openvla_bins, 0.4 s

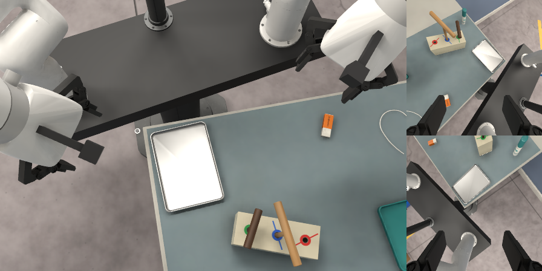R -203 3 595, 29 20 94, -42 90 -6, 89. L 210 -98 632, -41 54 73, -83 -55 -6, 89. Camera 1698, 0 -30 -95

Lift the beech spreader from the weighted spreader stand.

128 128 128 128 128 128 255 123 164 138 128 86 89 149
